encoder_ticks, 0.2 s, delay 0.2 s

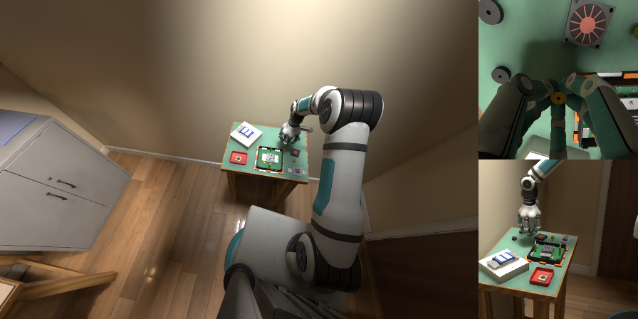R joints -11 49 86 0 45 -121, 654 120 61, 0 0 -100, -67 74 0, 13, tips 0 -14 146, 13 -5 146, 9 12 146, -9 12 146, -14 -4 146. Torso joints 704. Camera 8 208 834, 48 16 -86, 31 -95 0
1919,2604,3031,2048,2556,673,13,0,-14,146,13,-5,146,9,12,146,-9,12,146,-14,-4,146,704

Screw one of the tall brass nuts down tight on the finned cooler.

1842,2494,3168,2045,2528,412,0,0,-6,142,1,-1,139,3,3,140,-1,3,140,-1,-1,139,704
